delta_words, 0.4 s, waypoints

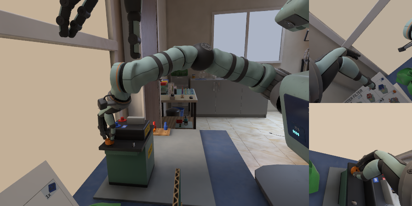R -146 215 532, 1 100 0, -71 1 70, 14, tips 13 26 105, 20 53 106, 5 52 105. L -72 -31 273, -33 94 5, 93 34 -14, 81, tips 13 10 103, 18 -89 104, 3 -90 105. Base. Camera 413, -1 22 98, 100 4 0

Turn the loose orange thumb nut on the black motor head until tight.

R right 1 up 3 away 2 ccw 50 tipleft 1 open 1t500500500i500500500m500502502 L up 1 away 3 B500500501
